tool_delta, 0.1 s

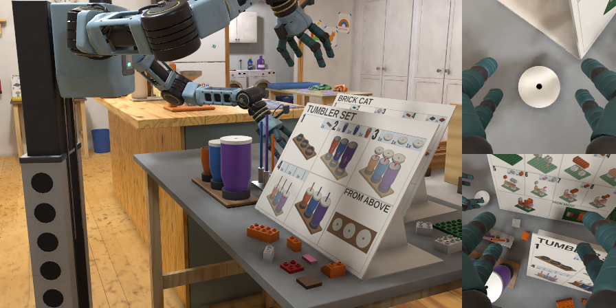R 192 9 1158, 47 80 38, 62 0 -78, 84, tips 19 -50 131, 19 51 131, -19 50 131, -19 -50 131. L 185 309 1466, 58 77 -29, -44 -1 -90, 82, tips 18 49 131, 19 -49 131, -19 -49 131, -19 49 131. Base. Camera 386, 0 21 98, 100 1 0

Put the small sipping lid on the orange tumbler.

R500500500500500500501t500500500i500500500m500501500r500499500 L498500507500500500501t500500500i500500500m500500500r500500500 B500500500
